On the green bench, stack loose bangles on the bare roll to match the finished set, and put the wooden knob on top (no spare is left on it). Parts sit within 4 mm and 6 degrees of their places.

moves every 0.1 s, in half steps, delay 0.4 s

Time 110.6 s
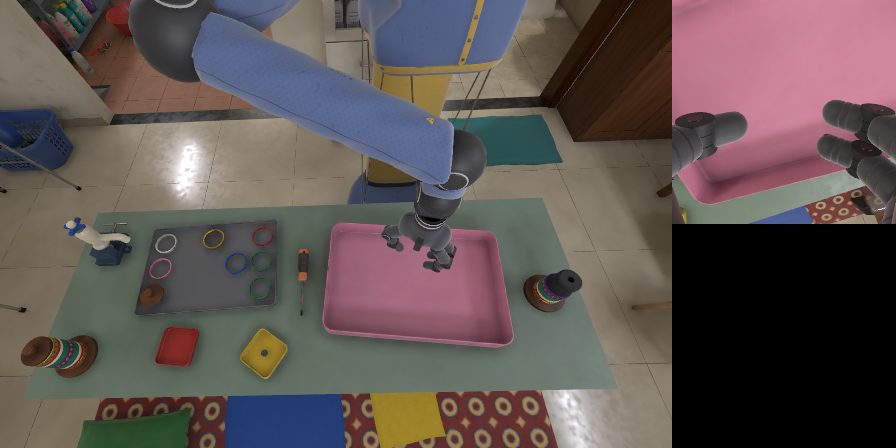C562 R536683322501600498588498453056t500460664i515539666m485538666e437558359

R386496518500514500500e419506575
R386496518500514500500e421506579
R388498518500516502500e425510580
R388498516502514502500e431510578
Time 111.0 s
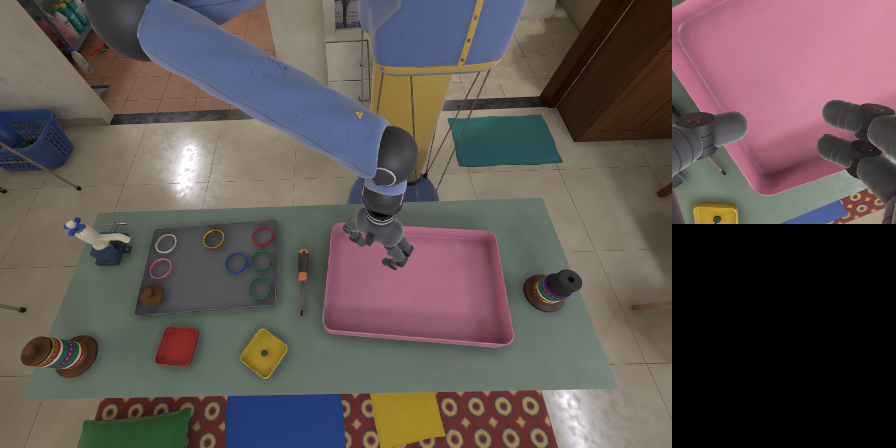C562 R511683325501600499583498444056t500460664i515539666m485538666e418559374

R388500516502514502500e435510581
R388502516500514502500e439512583
R388508516500514502500e445516580
R388514514500514500500e451518578
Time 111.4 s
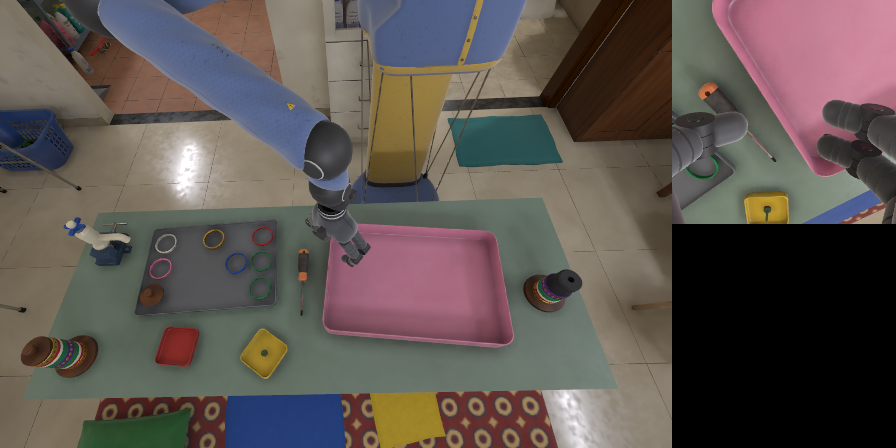C562 R487682328501600498577498436056t500460664i515539666m485538666e401560391

R394528515500514500500e460524569
R398542515500516502500e467528559
R408556514500514502500e474526548
R423576513500514502500e483528531
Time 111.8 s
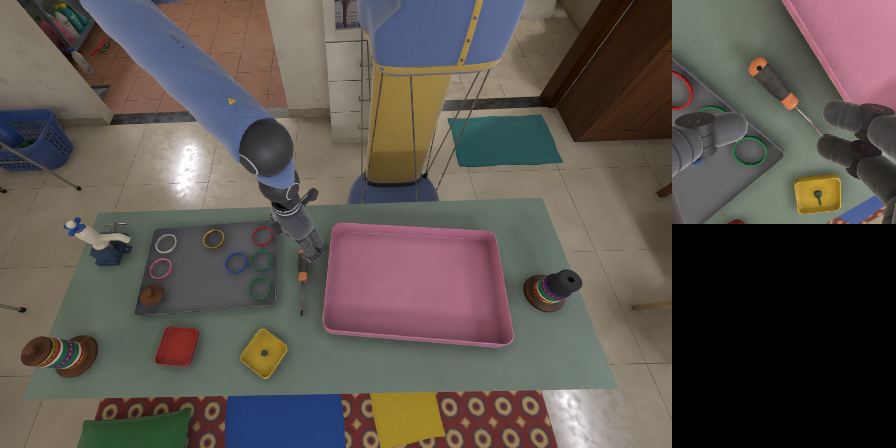C562 R463684331501600499570498429056t500460664i515539666m485538666e390562408

R435590510498514502500
R445592507498510502500
R459584508498506502500
R479564506
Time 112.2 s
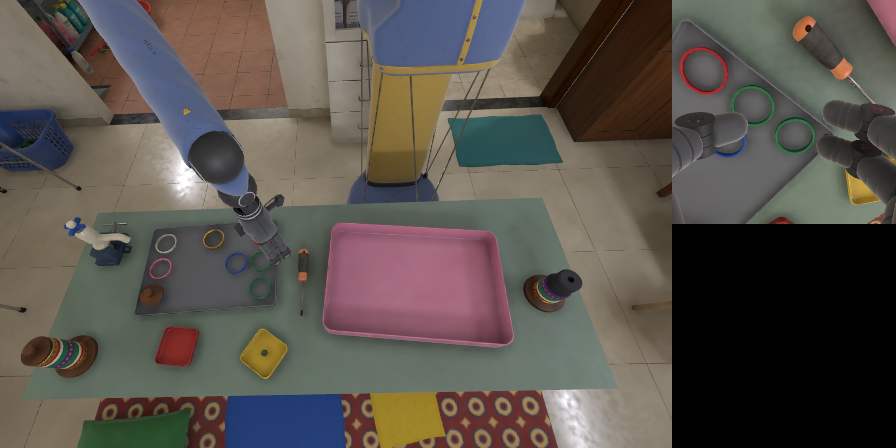C562 R442695334502600499562499422056t500460664i515539666m485538666e384568418

R494540503
R502516502
hold
hold
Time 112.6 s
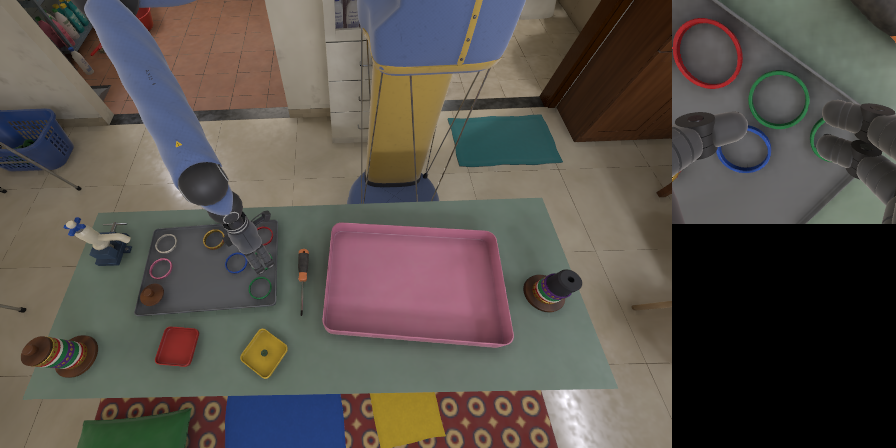C562 R431714335501600499557499418056t500460664i515539666m485538666e384574419

hold
hold
hold
hold
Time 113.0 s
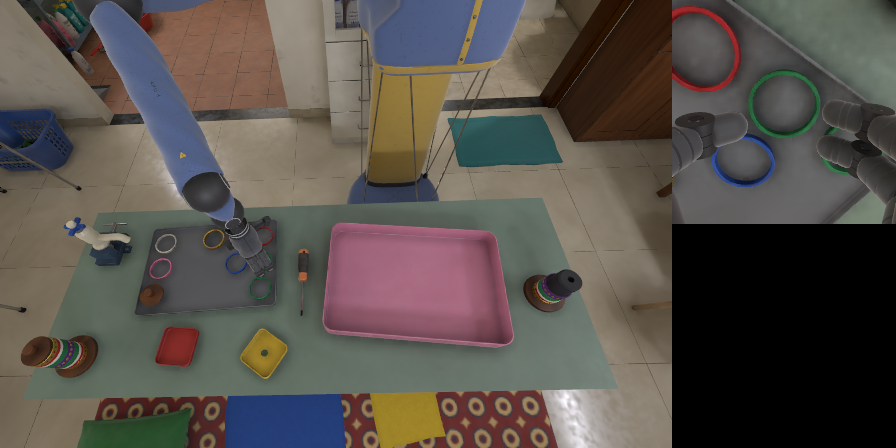C562 R430718335500600499557499418056t500460664i515539666m485538666e384575418

hold
R506512503e505500488
R508528503
R506534501
R504528500
R504516504
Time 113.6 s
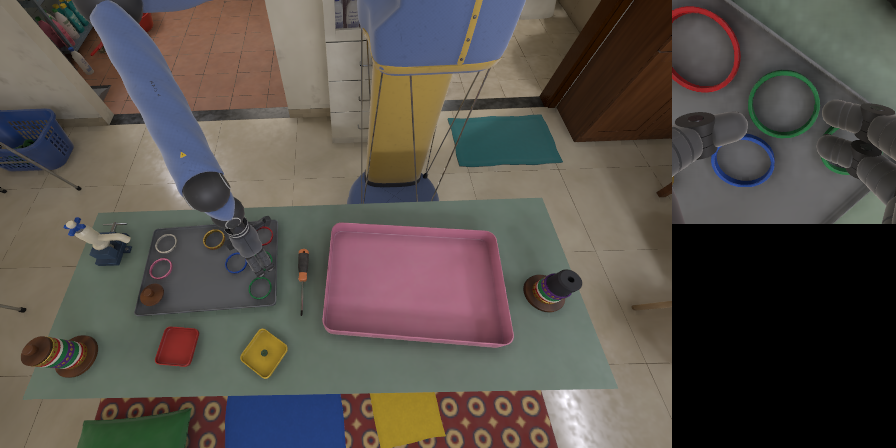C562 R430718335500600498557498418056t500460664i515539666m485538666e384575417

hold
R502498502
Rt500502500i500499500
Rt500504499i500497500m500497500
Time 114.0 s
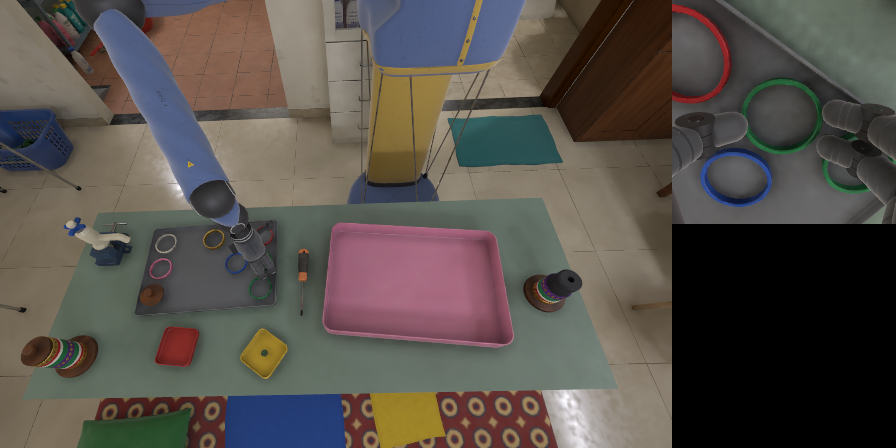C562 R431725335500600499557499418056t500460664i515539666m485538666e386577415

Rt500505498i500496499m500497499
Rt500504499
hold
hold
R502486502
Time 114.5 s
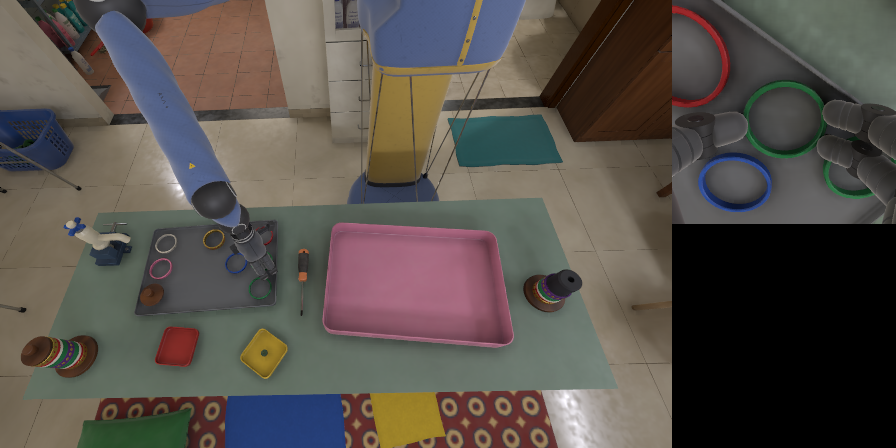C562 R431725335500600499557499418054t500461664i515538666m485537666e386577415

R502472502
R506454503
R514436501t500503499m500498500
R532416499500498500500t500504499
R551404494502494500500i500496499m500497499e503466492
R565402494502490500500t500505498e510464481
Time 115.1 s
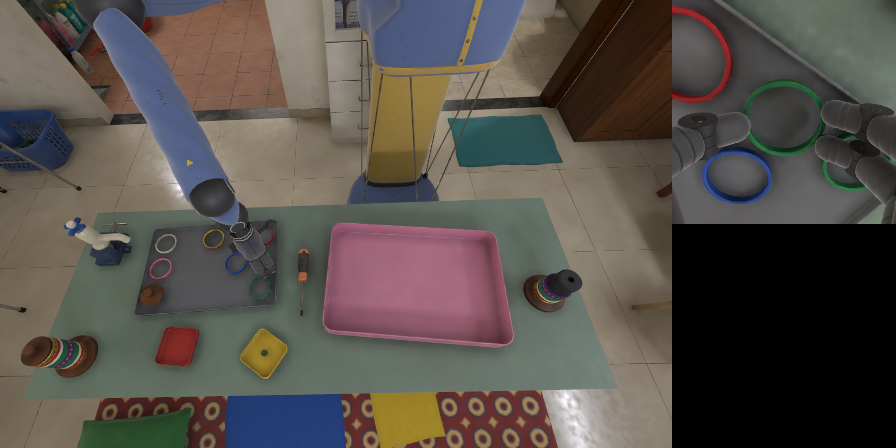C562 R431720335500600498557498418052t500462664i515538666m485537665e385576417

R575408490502488500500t500506498i500495499m500496499e515468471
R589426492502486500500e522472458
R601440489502484500500
R609458487502484500500
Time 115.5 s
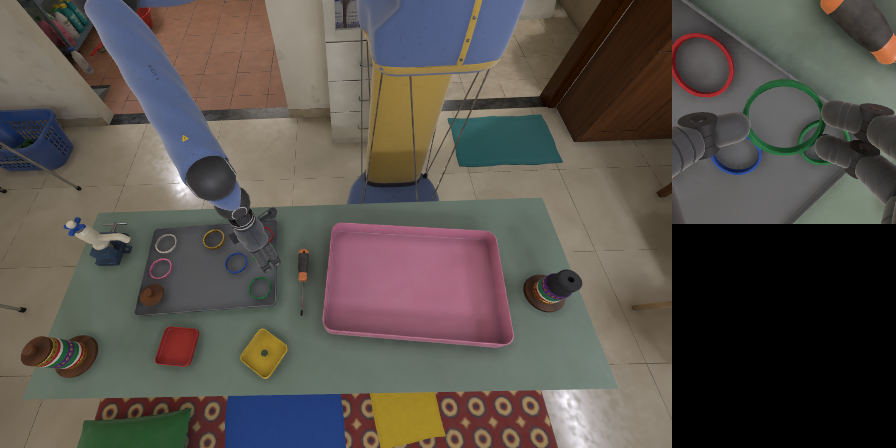C562 R441702334501600498560498420052t500462664i515538666m485537666e384569417

R613472488502484500500e547486424
R618482486500484500500e553484420
R618488486500484500500
R615492488500486500500
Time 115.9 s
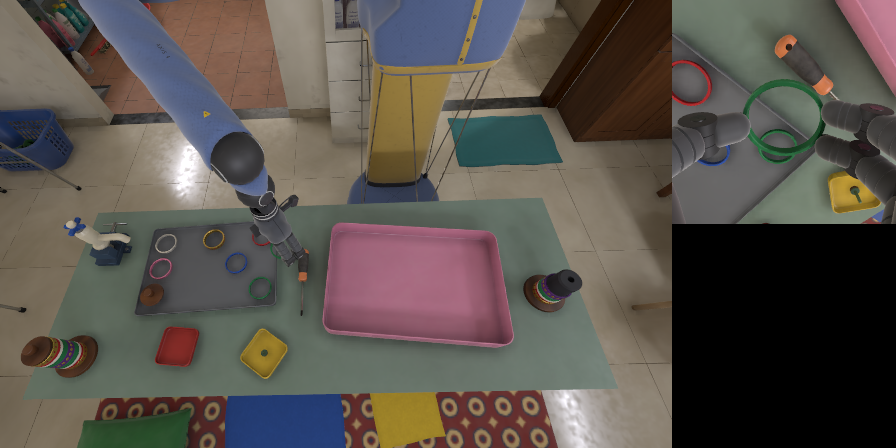C562 R460690332501600498568498427052t500462664i515538666m485537666e390564406

R615496488500486500500
R615498488500484498500e569498424
R615498488500484498500e573496426
R617496488500484500500e577500426
